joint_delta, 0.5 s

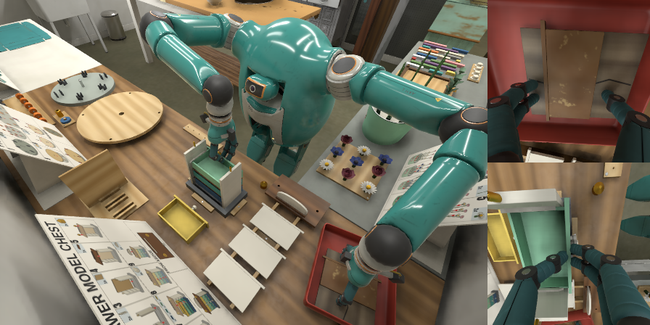R joints 116 29 -86 93 -74 79 85, 404 64 139, 0 1 -100, -100 -1 0, 1, tips 0 -9 145, 12 9 146, -12 8 147. L joints 75 93 -82 88 -79 69 25, 429 521 26, -2 1 -100, 96 27 -2, 96, tips 0 60 145, 12 -54 147, -12 -54 147. Torso joints 467. Base. Camera 728 418 668, -50 -42 -76, -66 75 1

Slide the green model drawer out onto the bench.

R500501500501500500501499t500516492i500488495m500488495 L528519520512508551503497t500496500i500500500m500500500
